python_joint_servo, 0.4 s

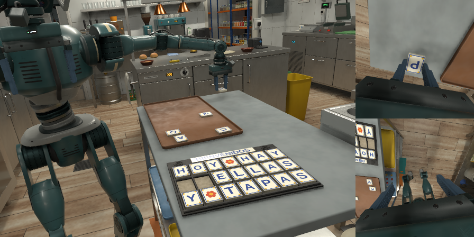R joints 98 21 -67 96 -78 115 -101, 412 -61 302, 0 0 -100, 0 -100 0, 110. L joints 93 117 -105 60 94 -79 -73, 70 774 53, -2 1 -100, -28 -96 0, 39. Torso joints 413. Base. Camera 1047 -123 404, -79 50 -36, 56 82 -9
right.servo_j([1.718, 0.366, -1.165, 1.673, -1.369, 2.007, -1.761])
right.gripper.move(0.110)
left.servo_j([1.623, 2.037, -1.827, 1.051, 1.636, -1.379, -1.276])
left.gripper.move(0.039)
torso.move(0.413)
base.move(0.000, 0.000, 0.000)

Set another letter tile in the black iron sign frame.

left.servo_j([1.557, 2.096, -1.770, 1.486, 1.587, -1.365, -0.915])
left.gripper.move(0.000)
